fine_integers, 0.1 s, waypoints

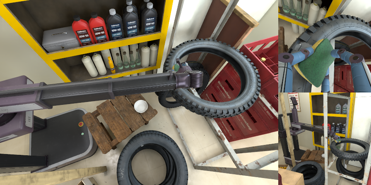R 1063 -48 841, 21 70 -69, 96 -28 1, 46, tips 0 -37 147, 22 12 147, -25 18 148. Camera 650 -465 1553, 14 44 -89, 94 -34 -2
106320,-4776,84143,-20129,-15187,-8789,4595,0,-3717,14726,2167,1248,14651,-2513,1773,14760

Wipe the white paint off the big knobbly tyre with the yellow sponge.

105739,-5173,84342,-19810,-15729,-9205,3106,0,-3278,14628,2156,1245,14656,-2152,1204,14629
